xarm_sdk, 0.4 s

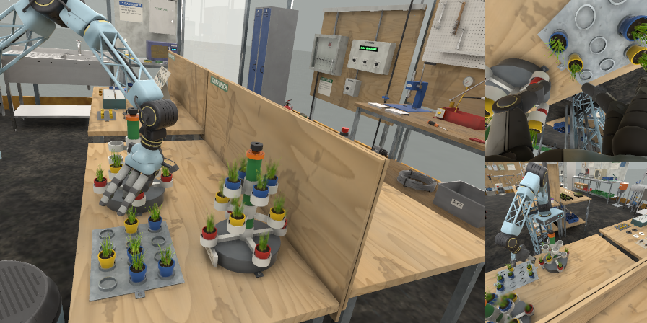R 441 -533 906, -11 25 -96, -89 -45 -1, 59, tips 0 -42 176, 30 125 157, 0 40 178, -30 125 157. Camera -15 -1368 1408, 69 62 -37, 69 -72 10
arm.set_servo_cartesian([441.0, -532.9, 905.7, -179.2, 16.0, -63.2])
arm.set_gripper_position(331)
arm.move_thumb(0.0, -42.3, 175.7)
arm.move_index(30.3, 125.0, 156.5)
arm.move_middle(0.0, 40.3, 177.9)
arm.move_ring(-30.3, 124.6, 156.8)

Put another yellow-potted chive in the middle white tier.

arm.set_servo_cartesian([416.2, -536.9, 843.0, -179.9, 15.7, -63.1])
arm.set_gripper_position(334)
arm.move_thumb(0.0, -42.1, 175.7)
arm.move_index(30.3, 125.1, 156.4)
arm.move_middle(0.0, 40.6, 177.9)
arm.move_ring(-30.3, 124.7, 156.7)
